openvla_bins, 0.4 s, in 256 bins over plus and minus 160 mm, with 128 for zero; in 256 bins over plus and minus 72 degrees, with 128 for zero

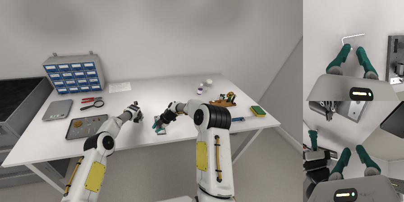R 27 171 825, -53 68 52, 61 72 -33, 14. L -89 126 955, 7 35 93, 99 11 -12, 15. Camera 1493, 0 -77 -64

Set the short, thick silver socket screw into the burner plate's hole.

119 131 124 112 134 151 48 128 129 129 128 128 128 53
